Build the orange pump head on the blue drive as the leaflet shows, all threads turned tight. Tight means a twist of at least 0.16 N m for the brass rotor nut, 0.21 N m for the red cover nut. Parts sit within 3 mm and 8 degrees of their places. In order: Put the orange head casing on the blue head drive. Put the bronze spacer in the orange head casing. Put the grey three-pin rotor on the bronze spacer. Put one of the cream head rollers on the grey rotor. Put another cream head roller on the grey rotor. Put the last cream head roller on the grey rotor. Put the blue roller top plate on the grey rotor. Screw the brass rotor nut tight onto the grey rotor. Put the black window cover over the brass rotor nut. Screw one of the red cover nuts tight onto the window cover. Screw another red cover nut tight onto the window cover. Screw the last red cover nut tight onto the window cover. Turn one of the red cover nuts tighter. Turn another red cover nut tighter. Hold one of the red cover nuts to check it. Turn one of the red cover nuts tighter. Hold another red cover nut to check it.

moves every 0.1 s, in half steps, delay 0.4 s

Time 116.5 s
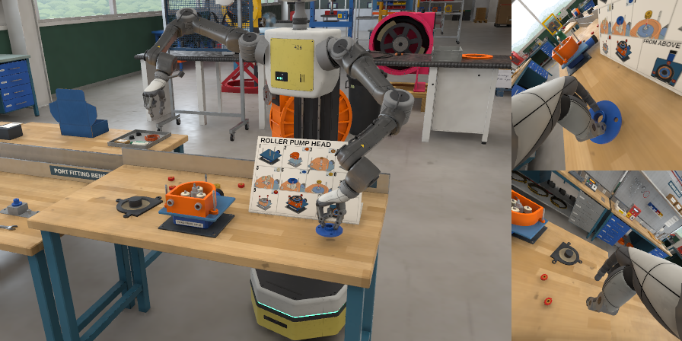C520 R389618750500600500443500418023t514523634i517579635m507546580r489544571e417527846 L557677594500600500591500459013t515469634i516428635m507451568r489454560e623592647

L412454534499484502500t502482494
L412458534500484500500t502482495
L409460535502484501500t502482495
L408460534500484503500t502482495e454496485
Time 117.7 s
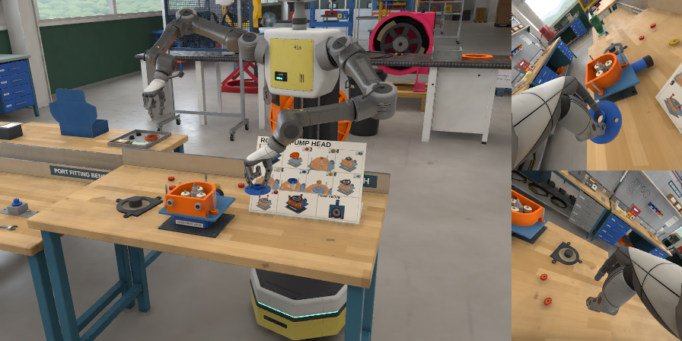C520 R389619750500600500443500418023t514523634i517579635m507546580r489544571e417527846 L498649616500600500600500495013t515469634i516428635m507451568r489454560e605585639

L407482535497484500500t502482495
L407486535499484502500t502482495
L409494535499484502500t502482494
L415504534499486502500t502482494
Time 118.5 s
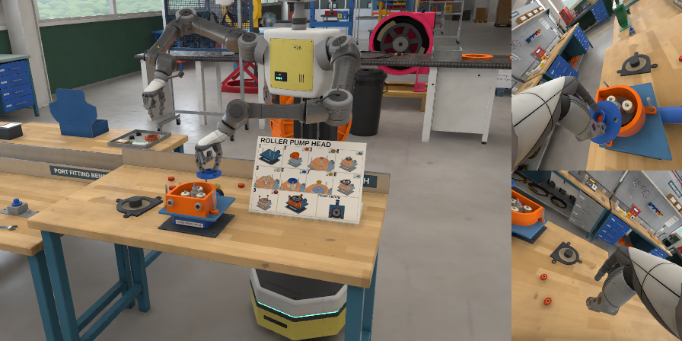C520 R388619750500600500443500418023t514523634i517579635m507546580r489544571e417527846 L455641631500600501598500519013t515469634i516428635m507451568r489454560e568591644

L504516501t502482495
L506504499500500500500t502482495
Lt502482494
Lt502482494
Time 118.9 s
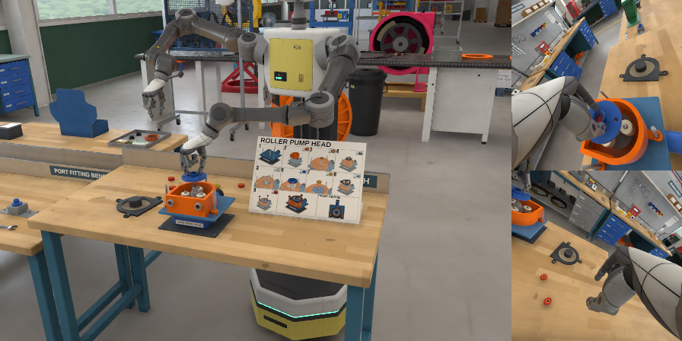C520 R388619750500600500443500418023t514523634i517579635m507546580r489544571e417527846 L443646636500600501596500527013t515469634i516428635m507451568r489454560e557594649

Lt502482494
Lt502482495
Lt502482495
Lt502482495
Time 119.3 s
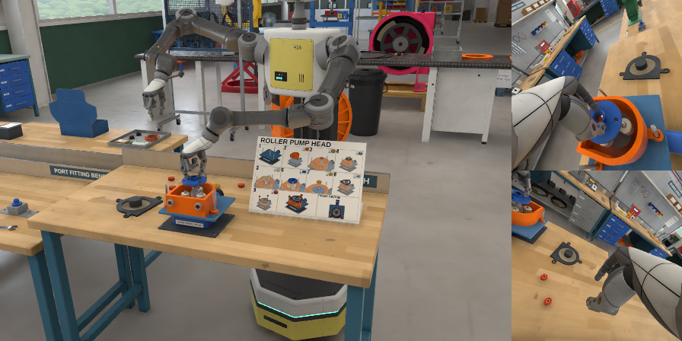C520 R389619750500600500443500418023t514523634i517579635m507546580r489544571e417527846 L443649636500600500596500527013t515469634i516428635m507451568r489454560e556595650

L504496501t502482495
L506496499t502482495
Lt502482494
Lt502482494
Lt502482494
Lt502482495
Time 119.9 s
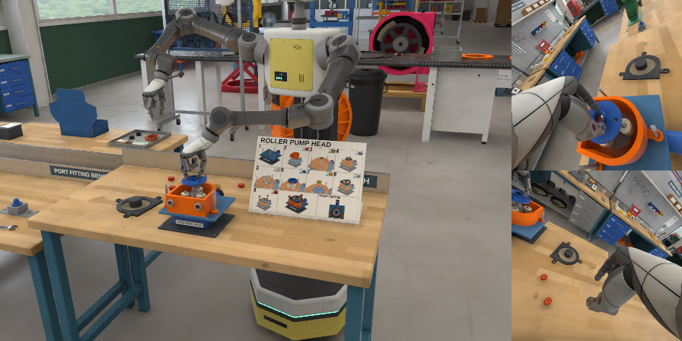C520 R389619750500600500443500418023t514523634i517579635m507546580r489544571e417527846 L443648636500600500596500527013t515469634i516428635m507451568r489454560e556595650

L504500501499498502500t502482495
L503502502499496502500t502482495
L503506502500496503500t502482495
L503512502t502482495
L503514502t502482494
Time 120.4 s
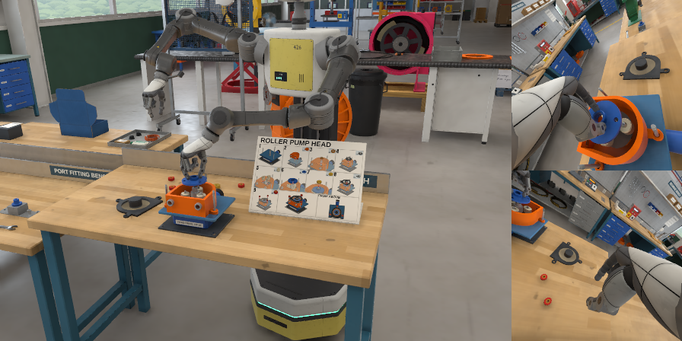C520 R388619750500600500443500418023t514523634i517579635m507546580r489544571e417527846 L443648635500600500596500527013t515469634i516428635m507451568r489454560e557595650

L503514502t502482494
L503514502t502482494
L503514500t502482495
L503514500t502482495
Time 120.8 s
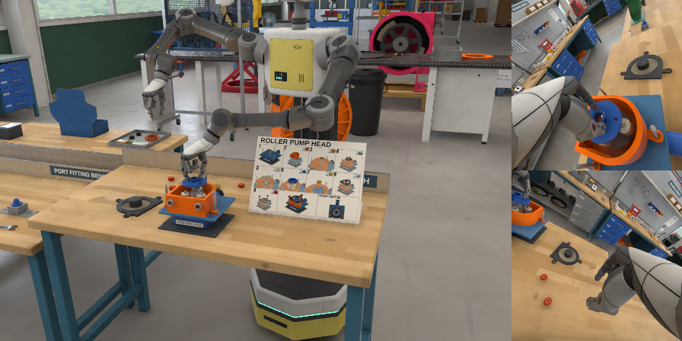C520 R388619750500600500443500418023t514523634i517579635m507546580r489544571e417527846 L443651636499600501596501530013t515469634i516428635m507451568r489454560e557597651

L504514501t502482495
L504512501t502482495
L504512501t502482495
L504510501t502482494
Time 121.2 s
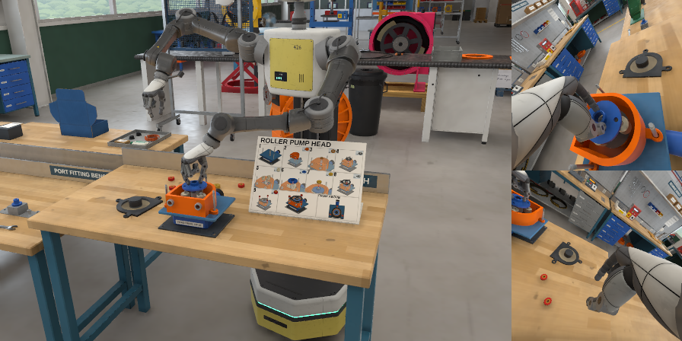C520 R388619750500600500443500418023t514523634i517579635m507546580r489544571e417527846 L443654636499600500596501529013t515469634i516428635m507451568r489454560e557599652

L504506501t502482494
L503502502t502482495i503519494
L502500501t502483495
Lt502482495
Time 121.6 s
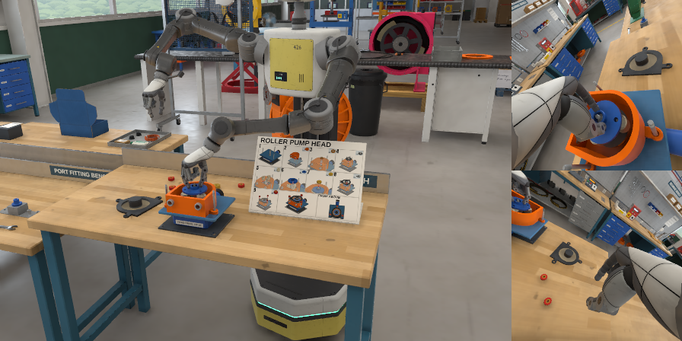C520 R388619750500600500443500418023t514523634i517579635m507546580r489544571e417527846 L443658636499600501596501529013t515469634i516428635m507451568r489454560e557601653

Lt502482495
Lt501482495
Lt501482495
Lt502482495
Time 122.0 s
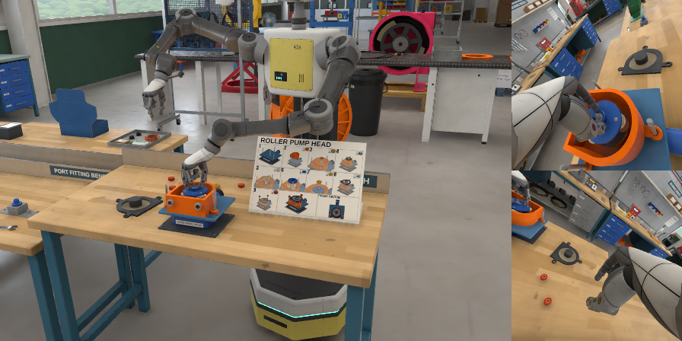C520 R389619750500600500443500418023t514523634i517579635m507546580r489544571e417527846 L443659636499600500596501530013t515469634i517428635m507451568r489454560e556601653

L504500501t501491498i501509498
Lt500499500i500500501
Lt500501500i500499500
hold
Lt500501500i500500499
Lt500501500i500499500
Lt499506500i500495500m500500501r500500501
Lt499508500i500494500m500501506r500502505
Lt499509500i500493500m500502508r500501506
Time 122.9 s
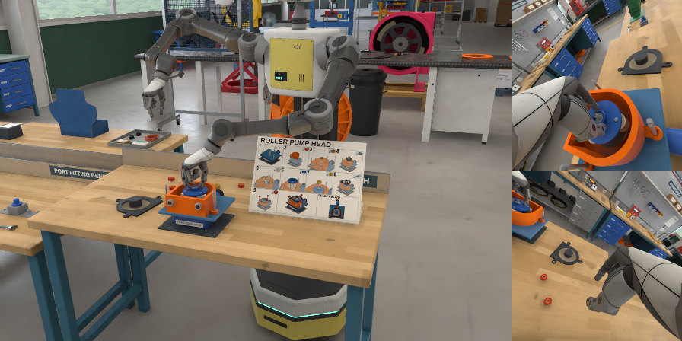C520 R389619750500600500443500418023t514523634i517579635m507546580r489544571e417527846 L443659636499600500596501529015t515470634i517427635m507451568r489454560e556601653

Lt499507500m499502508r500501506
L504490501m499500506r500501506
L504472501t500500501m500499505r500501505
L502454501t500491499i500507499m500499501r500501502
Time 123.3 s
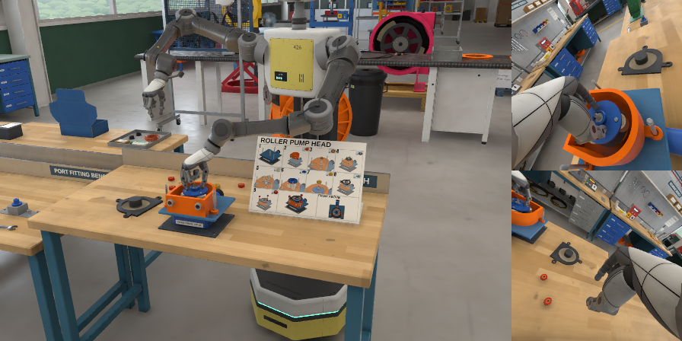C520 R388619750500600500443500418023t514523634i517579635m507546580r489544571e417527846 L443659636499600500596501530022t514475634i517422635m507452571r489455563e556601653

L503446500t501488499i501510499m500500497r500500498
L504448501t500500501i500501500m500500501r500500501
L503454502t499505501i499497501m500500502
L502468501
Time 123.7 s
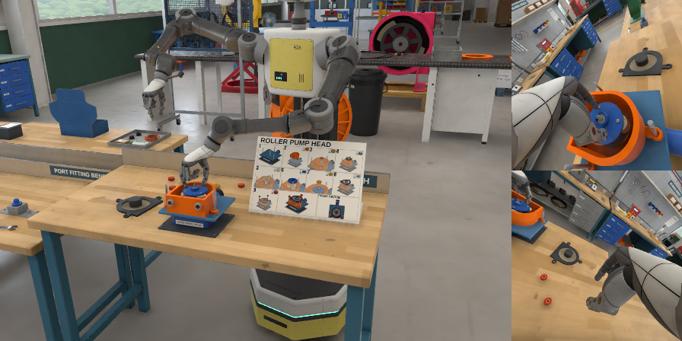C520 R388619750500600500443500418023t514523634i517579635m507546580r489544571e417527846 L443655636498600500596501530027t514479634i517418635m507453580r489456571e557600652

Lt500502500e494486495
hold
hold
hold
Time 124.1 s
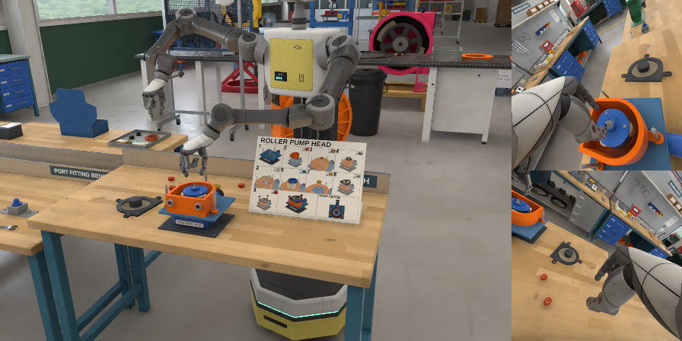C520 R389619750500600500443500418023t514523634i517579635m507546580r489544571e417527846 L443645636498600500596502530023t514476634i516422635m507453580r489456571e557596650

B500499503
B500497510
B499494521
L503498500 B499491533
B499488543
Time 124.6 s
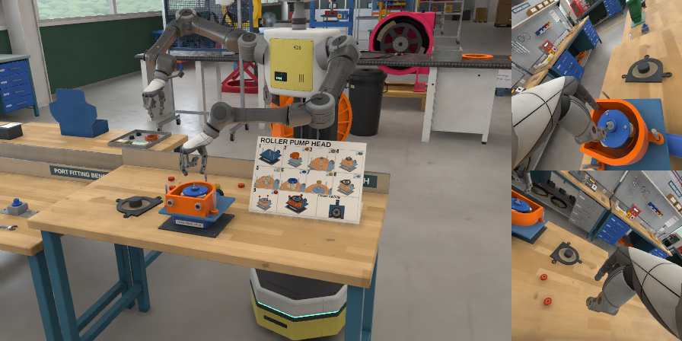C520 R388619750500600500443500418023t514523634i517579635m507546580r489544571e417527846 L443644636499600500596501530024t514477634i516421635m507453580r489456572e557594649

B499485551
B499483559
B499482566
B499480572
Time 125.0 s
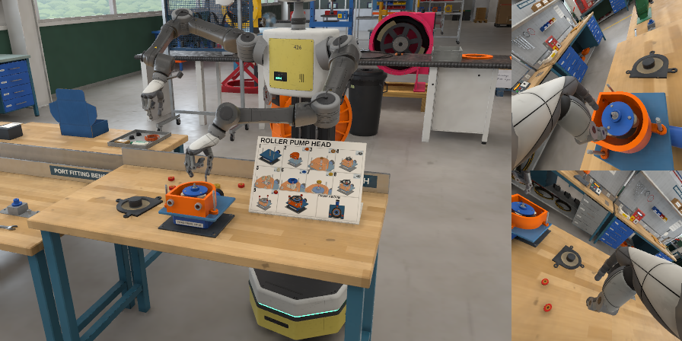C520 R389619742500600500448500414023t514523634i517579635m507546580r489544571e411527839 L451644631499600500594501535024t514477634i516421635m507453580r489456572e564594651

R504498501500500500500 B499479575
R504498501 B499478577
B499478577
B499479575
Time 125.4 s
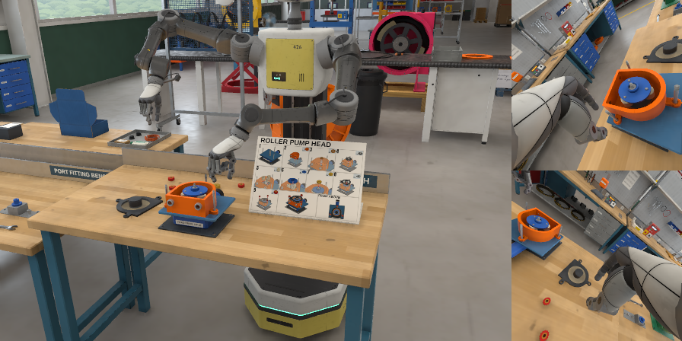C520 R393619717500600500464500407023t514523634i517579635m507546580r489544571e397527817 L473644619499600500586501551024t514477634i516421635m507453580r489456572e581594659

B499480572
B499481567
B499483560
B499486552
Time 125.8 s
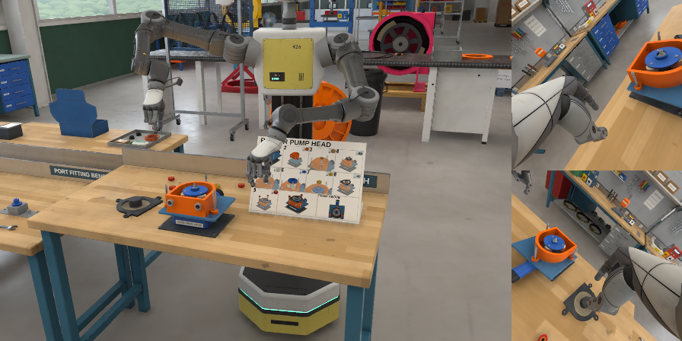C520 R405619686500600500487500401023t514523634i517579635m507546580r489544571e385527784 L506644609498600500571501570024t514477634i516421635m507453580r489456572e601594673

B499488544
B499491534
B500494523
B500497511
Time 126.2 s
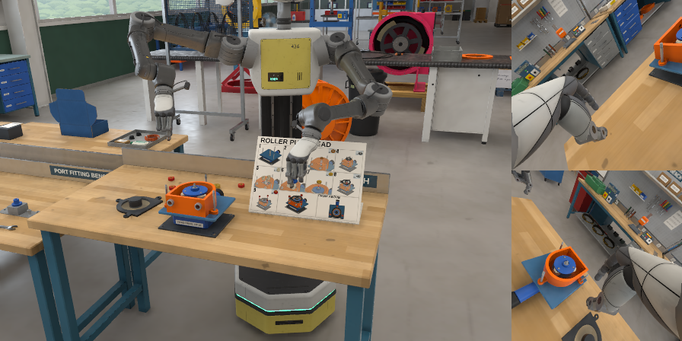C520 R421619662500600501508501400023t514523634i517579635m507546580r489544571e382527754 L535644608498600499555501583024t514477634i516421635m507453580r489456572e616594690

hold
hold
hold
hold
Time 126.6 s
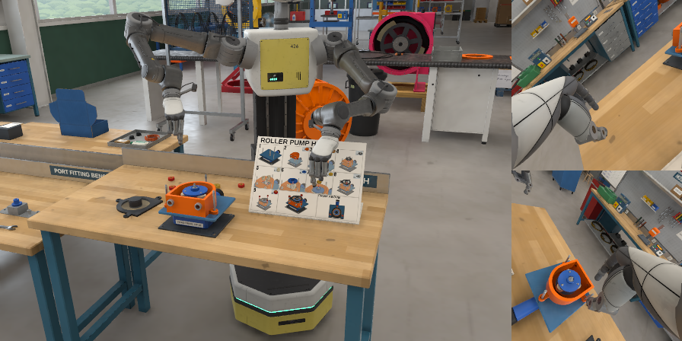C520 R431619651500600501519501402023t514523634i517579635m507546580r489544571e382527738 L551644609499600499546501589024t514478634i516421635m507453580r489456572e622594700

hold
R506508515t500497500i500503500 L505482506500498500500
R511518528500498500500t499495500i500504500 L512464511500496500500
R516528542500496500500 L526452522500492500500
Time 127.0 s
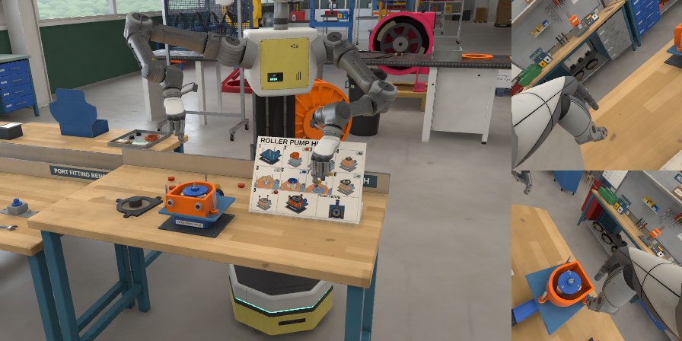C520 R432619650500600500519500402023t514523634i517579635m507546580r489544571e382527738 L552644609499600499546501589024t514478634i516421635m507453580r489456572e622594700

R518538553500494500500 L541446533500490500500
R522548564500492500500 L558446546500490500500
R526556569500492500500 L571450555500488500500
R528560573500494500500 L577458560502488501500
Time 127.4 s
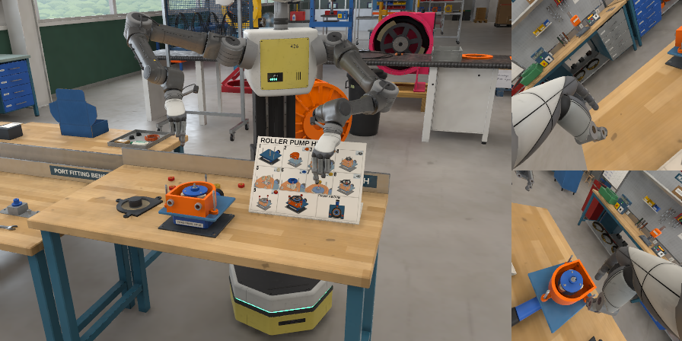C520 R432621653500600501520500402027t514521634i517581635m506547580r489544571e382527738 L552641610499600499544501590024t514478634i516421635m507453580r489456572e624593700

R527562575499494502500 L581464562503488500500e573482546
R524564575500492503500 L582468564503486500500e572480551
R525560571502492501500 L579472561503486500500
R518542553500494500500 L561482548503490500500
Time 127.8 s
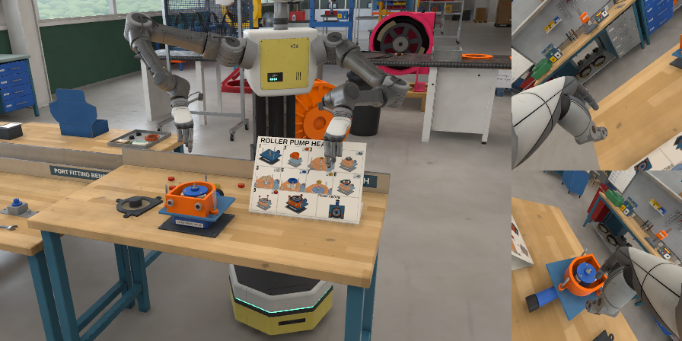C520 R437632666500600500525500403030t513519634i516582635m506547580r489544571e382528739 L564629619499600498537502593024t514477634i516421635m507453580r489456572e637591706

R512526534 L539488531
R509520524500498500500 L528492523503496500500
R508520523502498501500 L527492520501496498500
R508520526500496503500e492530504 L528494523500496500500
